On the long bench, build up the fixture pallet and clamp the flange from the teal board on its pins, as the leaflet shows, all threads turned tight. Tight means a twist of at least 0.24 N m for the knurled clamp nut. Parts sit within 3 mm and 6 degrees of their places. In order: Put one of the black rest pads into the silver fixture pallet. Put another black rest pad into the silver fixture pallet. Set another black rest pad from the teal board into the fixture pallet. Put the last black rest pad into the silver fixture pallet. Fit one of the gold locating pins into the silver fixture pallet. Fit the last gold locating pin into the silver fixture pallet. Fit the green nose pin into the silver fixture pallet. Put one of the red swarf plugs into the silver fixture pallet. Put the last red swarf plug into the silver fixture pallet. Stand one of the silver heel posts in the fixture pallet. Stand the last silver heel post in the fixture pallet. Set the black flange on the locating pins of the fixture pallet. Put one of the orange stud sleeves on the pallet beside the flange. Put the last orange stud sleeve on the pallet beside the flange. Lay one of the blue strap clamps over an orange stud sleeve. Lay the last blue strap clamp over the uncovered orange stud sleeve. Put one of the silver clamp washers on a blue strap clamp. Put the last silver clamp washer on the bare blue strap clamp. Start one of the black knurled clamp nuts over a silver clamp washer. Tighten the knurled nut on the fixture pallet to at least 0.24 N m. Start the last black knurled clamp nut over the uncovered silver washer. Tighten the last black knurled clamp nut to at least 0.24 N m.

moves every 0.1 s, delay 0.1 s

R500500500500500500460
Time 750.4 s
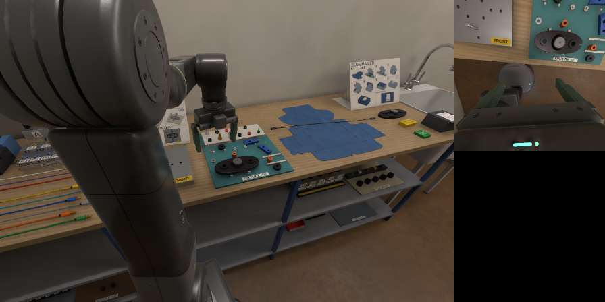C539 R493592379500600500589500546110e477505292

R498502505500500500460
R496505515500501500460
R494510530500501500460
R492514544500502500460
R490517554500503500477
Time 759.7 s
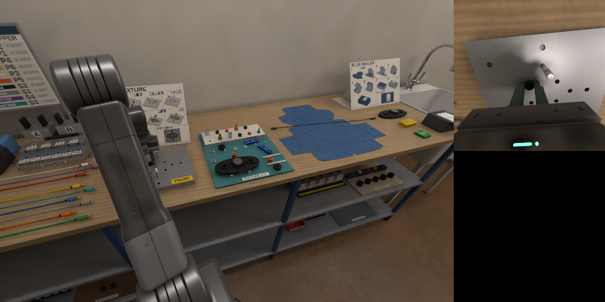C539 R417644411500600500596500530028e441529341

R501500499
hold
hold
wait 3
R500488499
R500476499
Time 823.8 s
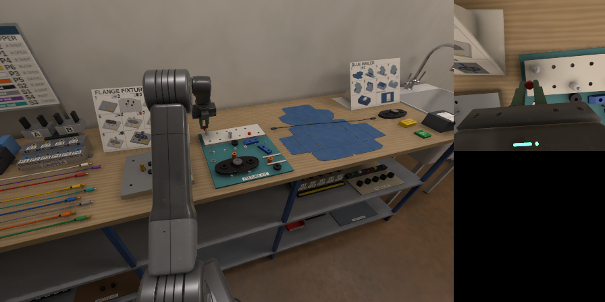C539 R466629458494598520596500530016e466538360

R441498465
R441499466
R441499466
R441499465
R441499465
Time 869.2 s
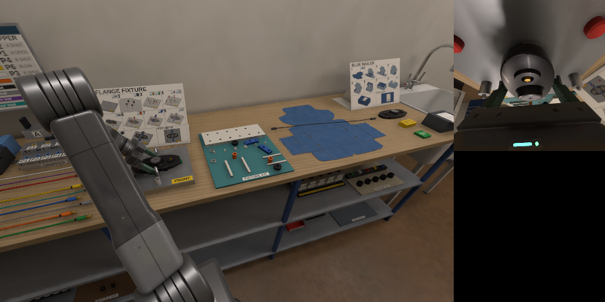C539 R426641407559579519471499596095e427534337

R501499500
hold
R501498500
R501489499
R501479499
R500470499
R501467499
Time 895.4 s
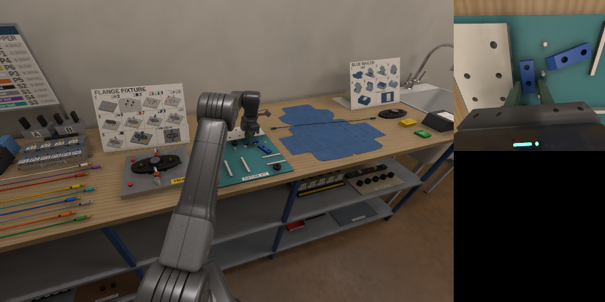C539 R529648456500600499537500407035e495560375

R499499499500501500479
hold
hold
hold
hold
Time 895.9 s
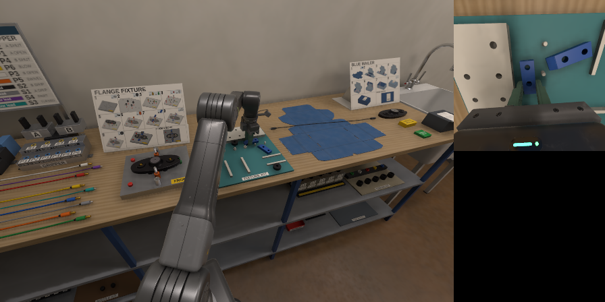C539 R529648456500600499536499407026e495560375

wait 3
R500488499
R498476498501499500500
R490459495501495500500
R479450492500491500500
R464452488500485500500
R452463484500480500500
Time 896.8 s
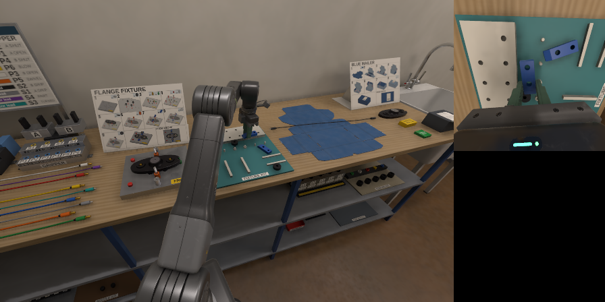C539 R524634455500600500542500409026e492552370

R443474480500477500500
R440484479500474500500
R438492479500472500500
R438496479499471500500
R438497478499470500500
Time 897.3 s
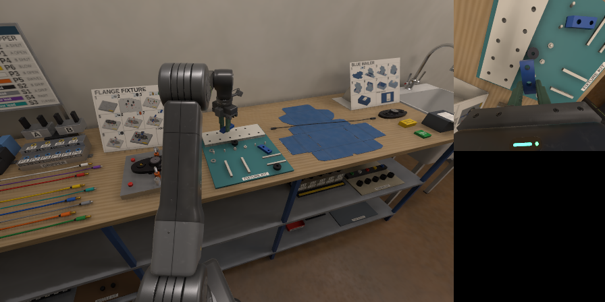C539 R495622445500600500577500436026e478536358

R438498478500469500500
R437498478500470500500
R437498478500471500500
R437499479500472501500
R438499479500474501500
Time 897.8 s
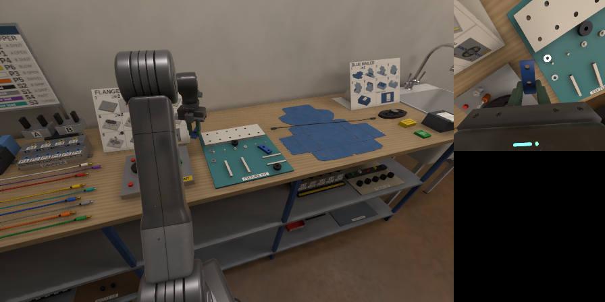C539 R462621434501600500599499487026e463528348

R438500479500477500500
R439501479500480500500
R445503481500486501500
R455506484500492501500
R472510490
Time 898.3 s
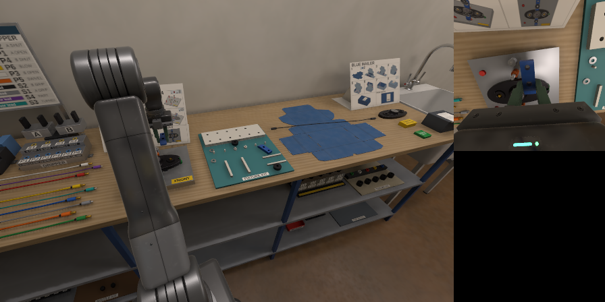C539 R428623422500600500596500528026e448526340

R488511495
R498508498
R500503499
hold
hold
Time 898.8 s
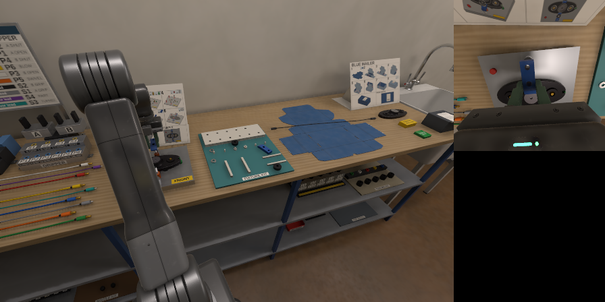C539 R422627420500600500596500529026e446528341

hold
hold
R501499499
R502499499
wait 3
R500503499
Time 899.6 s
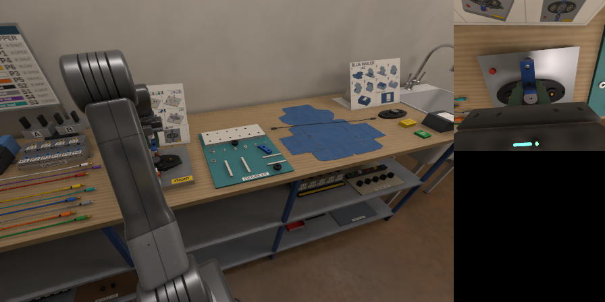C539 R422627420500600500596500529026e446527341

R500508499
R501513500
R501515500501499500500
R501515499
R500514498
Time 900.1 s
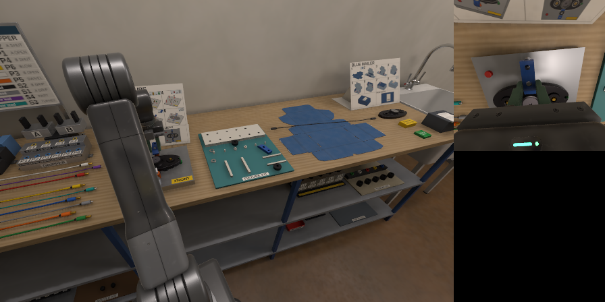C539 R423634421500600500595500530026e445530343

R500508499
hold
hold
R500500499500500500510
R500500499500500500507
hold
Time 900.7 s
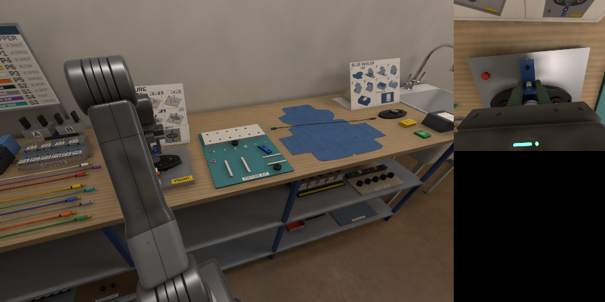C539 R422637421500600500595500530028e444530344

hold
R501499499
hold
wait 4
R500489499
R500479499
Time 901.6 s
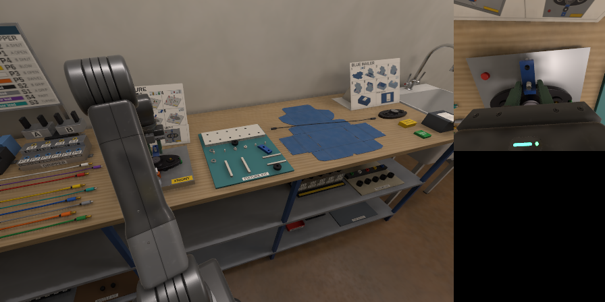C539 R423637421500600500595500530033e445530344

R501476499
R503481500
R513488502
R527494503500500500506
R544497506500498500500
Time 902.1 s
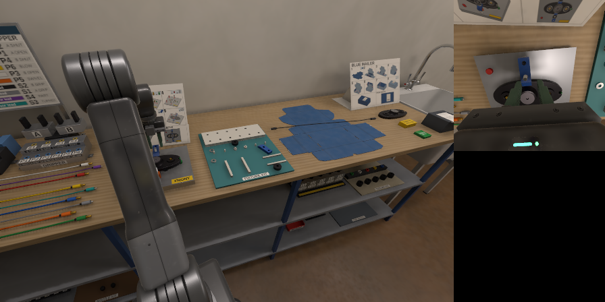C539 R426627421500600500595500530033e447527341

R556498508500497500500
R562499509500496500500
R564499509500495500500
R564499509500494500500
R564499509500494500500
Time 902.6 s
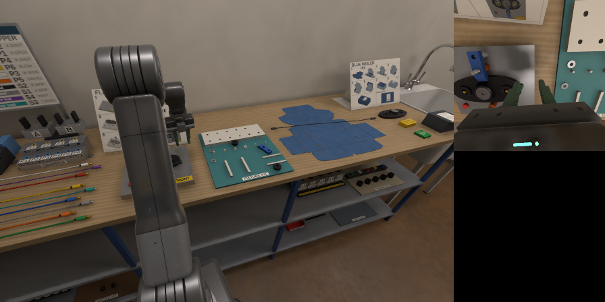C539 R457627426500600500593500537039e460526344

R564500509500494499500
R565499509500493499500
R564499509500493499500
R564499509500493499500
R564499509501493500500
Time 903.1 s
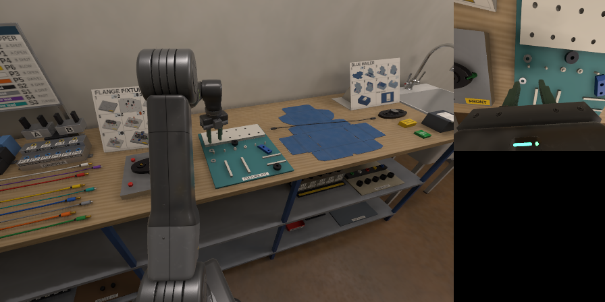C539 R495627433500600499587500549039e477529351

R564499509501494500500
R564500508500494499500
R563501509500494499500
R563503509500495499500
R562507509500495500500
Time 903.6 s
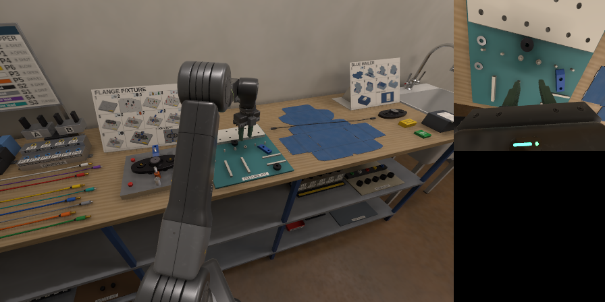C539 R525627438500600500581500558039e491536357

R556516508501496500500
R546524506501497499500
R528526503
R511523501
R502513499
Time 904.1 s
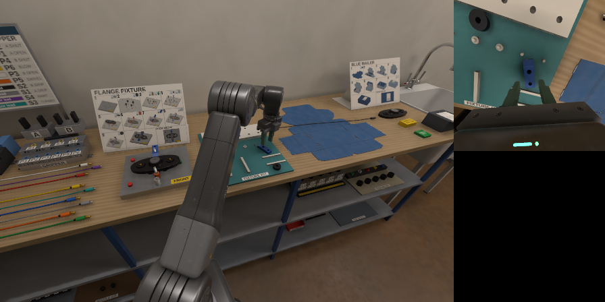C539 R549638442500600500578500562039e505549365

R500505498
hold
R499499499
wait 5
R499498498
hold
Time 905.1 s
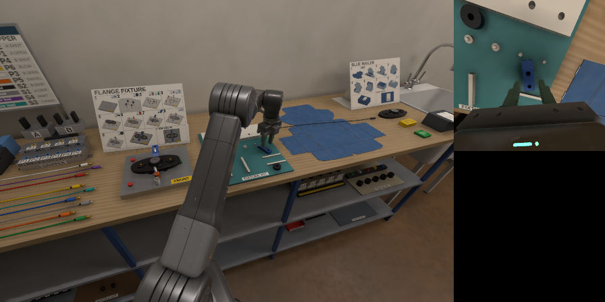C539 R549641442500600500578500562039e505551366

R499499499
hold
hold
R499507499
R499516499
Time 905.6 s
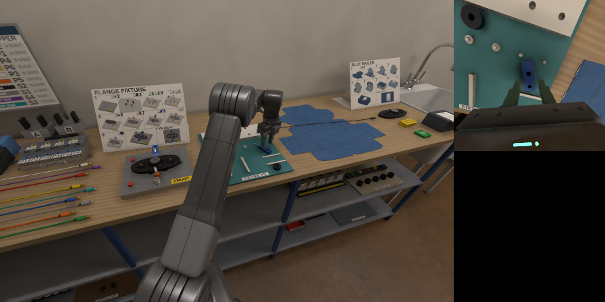C539 R549641442500600500578500562039e505551366

R500518498
R500514498
hold
R499501499
hold
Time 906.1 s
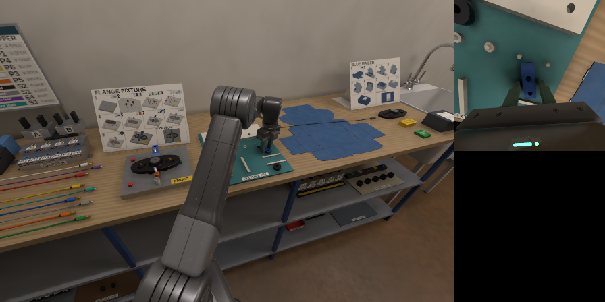C539 R549648442500600500578500562039e506553367

R500499499500500500475
hold
hold
hold
hold
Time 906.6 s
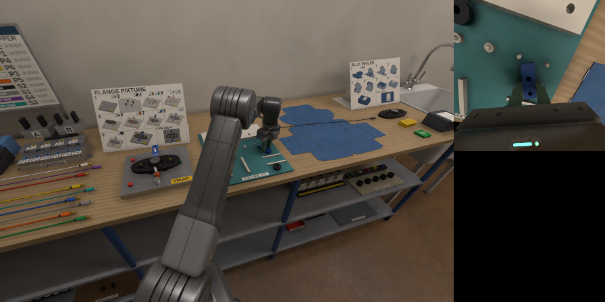C539 R549648442500600500578500562025e506553368

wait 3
R499488499
R497475498
R490459494500501500500
R480450489500502500500
R465452483500503500500
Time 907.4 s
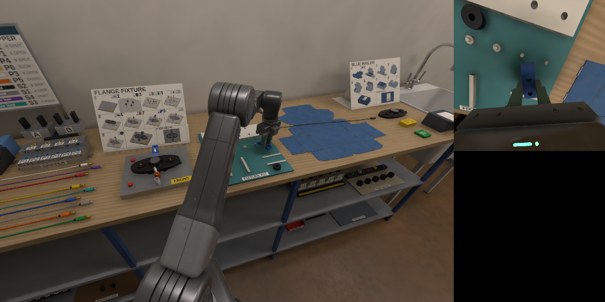C539 R547639441500600500579500562025e504549364

R452463478500504500500
R444476474500505500500
R441485472500506501500
R440492471500506501500
R440496472500506500500
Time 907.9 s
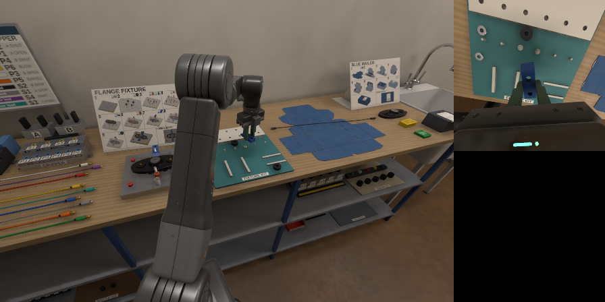C539 R522622430500600500583499555025e490529349

R439498472499507500500
R439498471499507501500
R440498471500506501500
R440499471500506500500
R439499472500507500500
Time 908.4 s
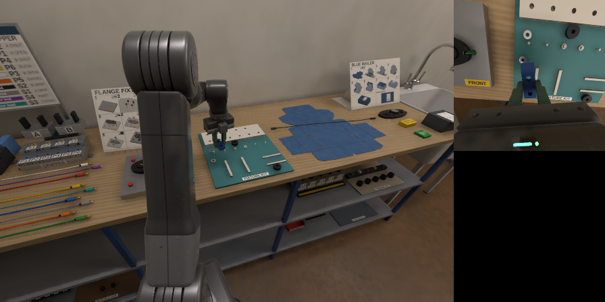C539 R490621415500600500589500545025e476518334

R439499472500507501500
R439498471500506501500
R440499471500505501500
R439500472500505501500
R441501473500504500500
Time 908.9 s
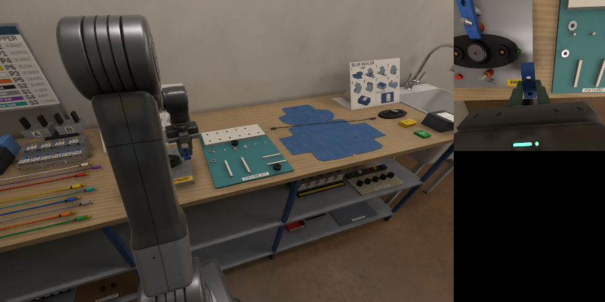C539 R458621400500600500594499534025e465513322

R446503475500503500500
R455507479
R472510487
R488511494
R497508498
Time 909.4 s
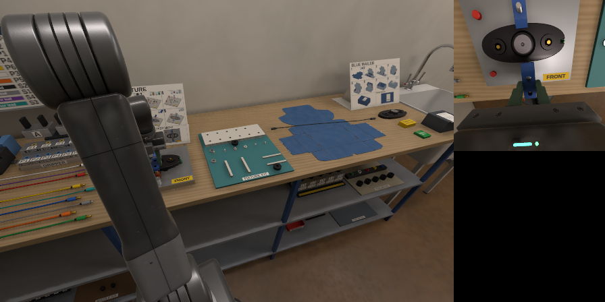C539 R433625388501600500595499530025e457512316

R500504499
R500500500
hold
hold
hold
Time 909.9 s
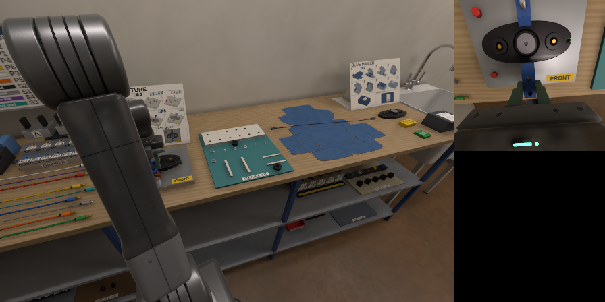C539 R432627388500600500595500530025e456513318

hold
R501499499
hold
R502499499
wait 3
R500503499
R500508499
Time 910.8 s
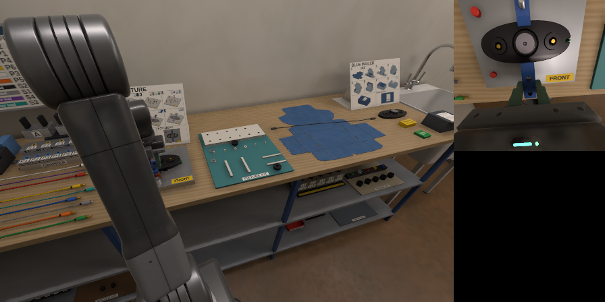C539 R433627388500600500595500530025e456513318

R500513500
R500515499500501501500
R500516499
R501514499
R501508499
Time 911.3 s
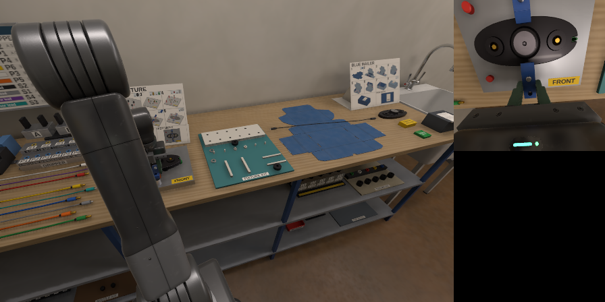C539 R432635388500600500596500529025e453515322

hold
hold
R500500499500500500510
R500500499500500500508
hold
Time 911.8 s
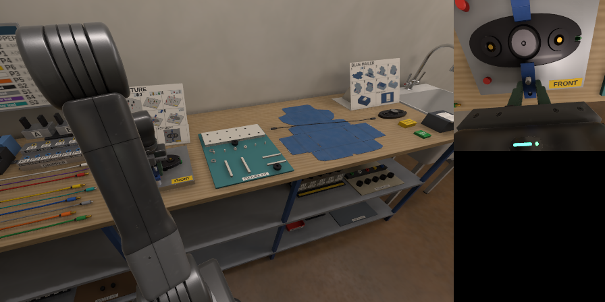C539 R433637388500600500596500529035e453515323

hold
hold
hold
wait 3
R501488499
R501478499
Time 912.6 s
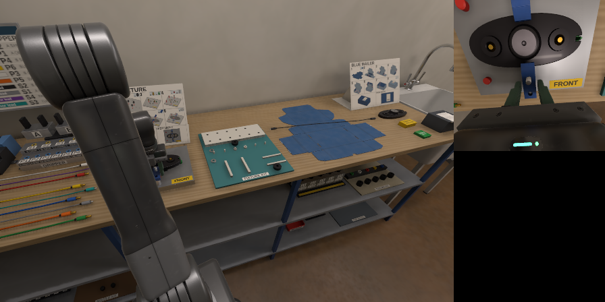C539 R433637388500600500596500529033e454515322

R501476499
R504482502500500500504
R514489509
R527494516
R541498525
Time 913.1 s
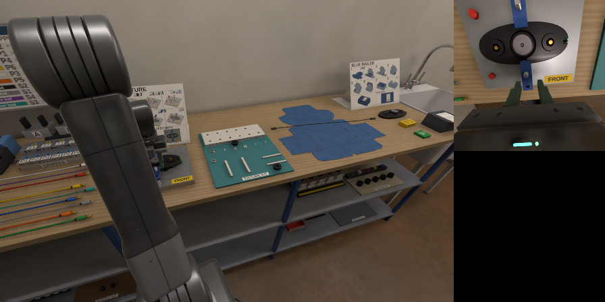C539 R435627390500600500596500529033e457513319

R552499531
R557500535
R558500536
R558503535
R557508534
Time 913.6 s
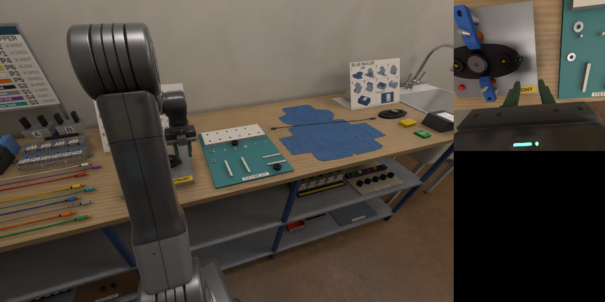C539 R464627408499600499596501529037e467518333

R552518531
R544526527
R527528516
R511524506
R501515500501499499500
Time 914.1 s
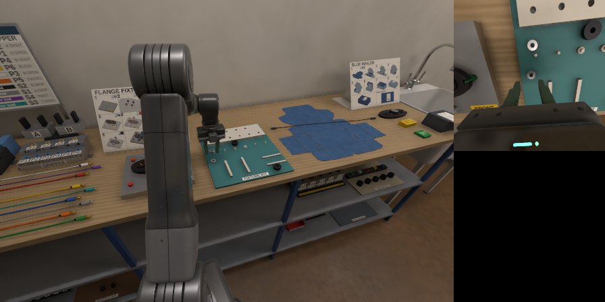C539 R486639422499600499596501529037e473527347

R499506499
hold
hold
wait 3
R498499498
hold
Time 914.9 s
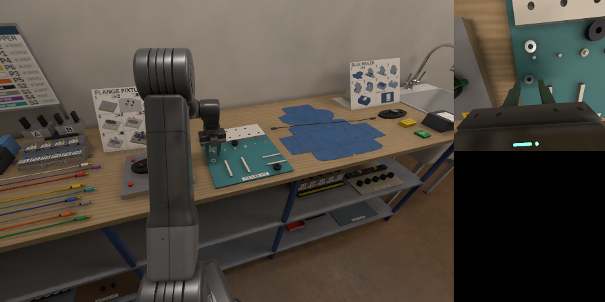C539 R486641422500600500595500530037e473527348

R499499499
hold
R500499499
R500504498
R500512498
R500517499
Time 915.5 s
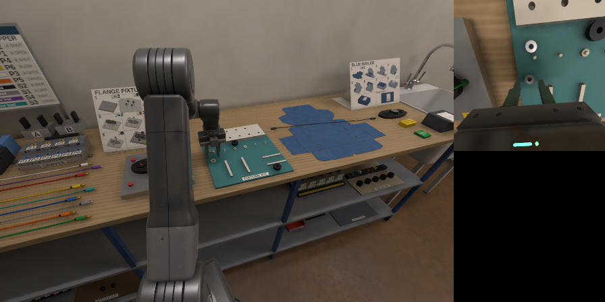C539 R485642422500600500595500530037e473528349

R500516499
R500510498
R500504498
hold
hold
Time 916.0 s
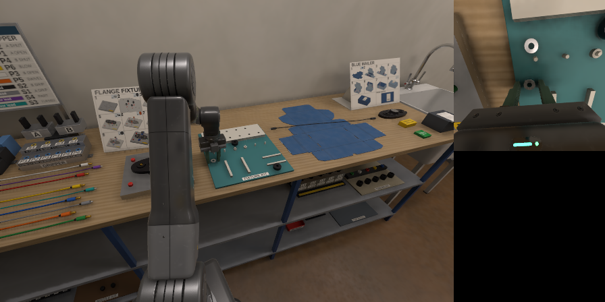C539 R486649422500600500595500530037e473530352

R499499499500501500475
hold
hold
hold
hold
hold
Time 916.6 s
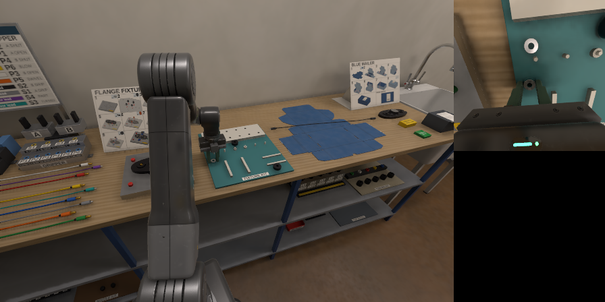C539 R486649422500600500596500529023e473530352

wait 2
R500489499
R498477499
R492463499
R483455499
R469455499
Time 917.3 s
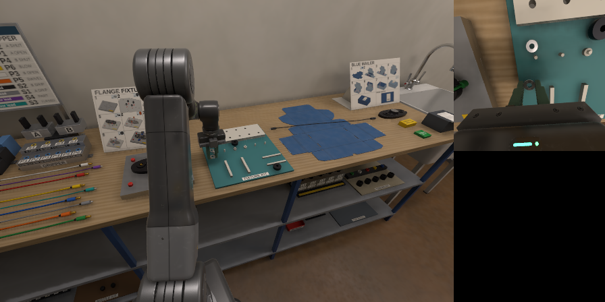C539 R483638422500600500596500529023e472525345

R456462499
R445473500
R441483500
R439492501
R438497500
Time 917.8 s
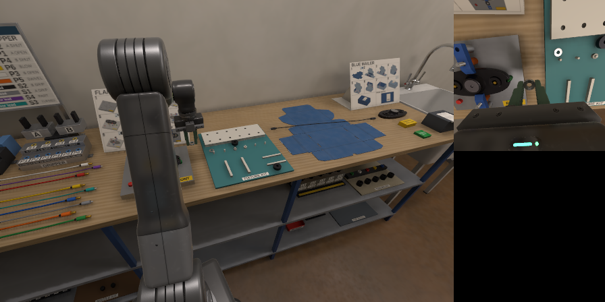C539 R457623422500600500596500529023e461523339

R438500500
R440502500
R447505500
R457507500
R474510499
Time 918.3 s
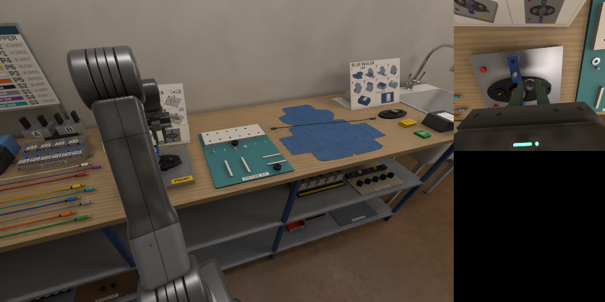C539 R429624422500600500596500529023e450526341

R489511499
R498508500
R500503499
hold
hold
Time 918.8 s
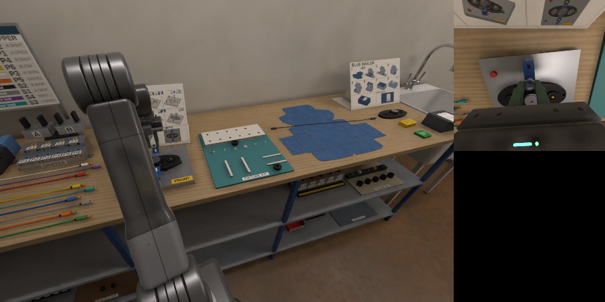C539 R421628422500600500596500529023e446529342

hold
hold
hold
R502500500
hold
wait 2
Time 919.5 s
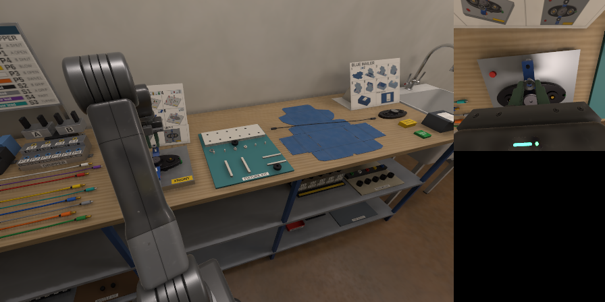C539 R422628422500600500596500529023e446529342

R500502499
R501506498
R501509498
R500509499
R500508500
R500507499
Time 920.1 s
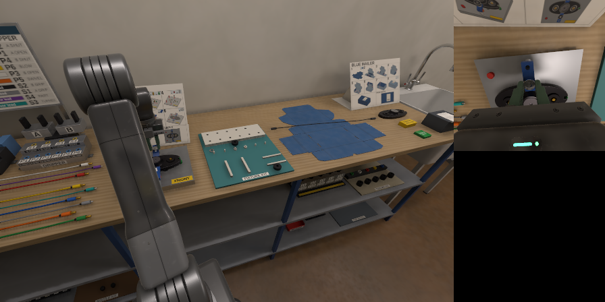C539 R422632422500600500596500529023e445530344

R501504499
hold
hold
hold
R500499499500499500510
R500499499500499500508
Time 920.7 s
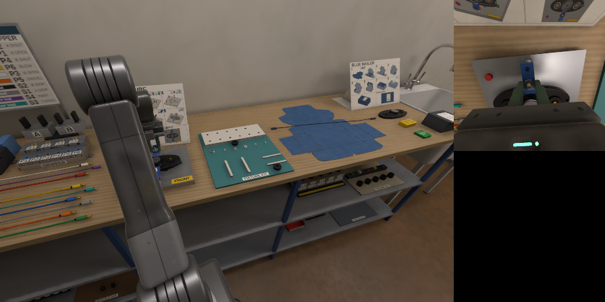C539 R422634422500600500596500529023e445530344

hold
hold
hold
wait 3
R500491499
R502482500
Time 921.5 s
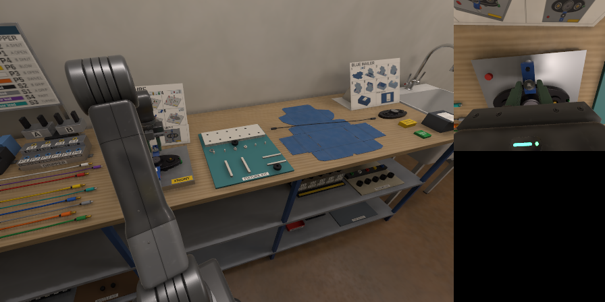C539 R422634422500600500595500530031e445530344

R509479502
R519483504500501500506
R534487509
R548490513
R557494516
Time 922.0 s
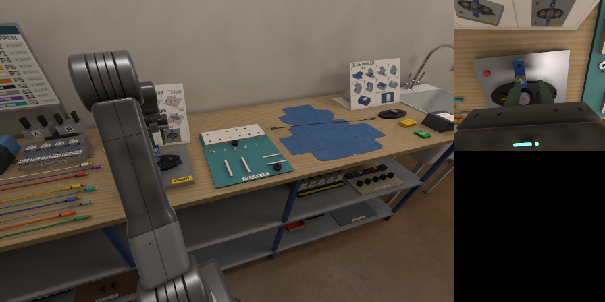C539 R430625425500600500596500529037e450528343

R559497516
R559500516
R559503516
R558508516
R556514515
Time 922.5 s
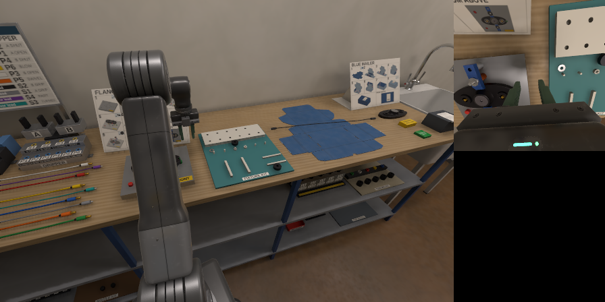C539 R464625435499600500596501529037e465530351

R547524513
R535532509
R519531504
R507523501501499499500
R501512499
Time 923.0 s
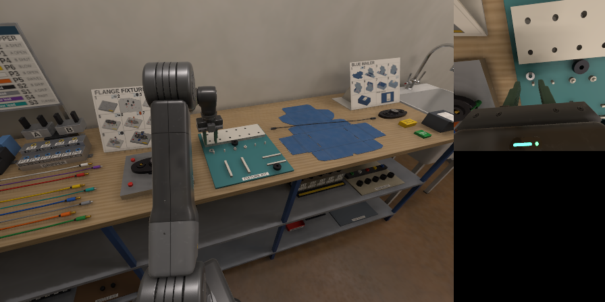C539 R482639440500600499596501529037e472537359

R499504499
R499500499
hold
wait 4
R499498498
hold
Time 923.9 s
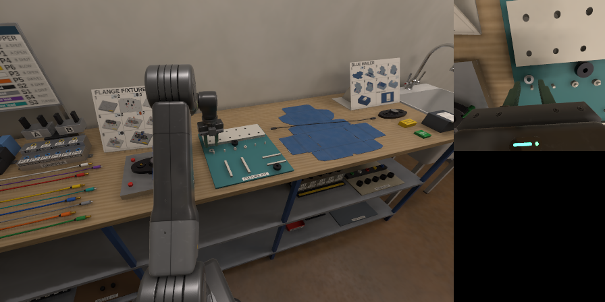C539 R483642441500600500595500530037e472538360

R499499499
hold
R499499499
R499500498
R500508498
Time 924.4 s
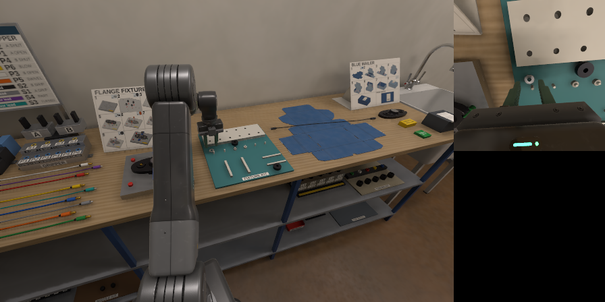C539 R482641441500600500595500530037e471538360

R500516499
R500517499
R500513499
R500507498
hold
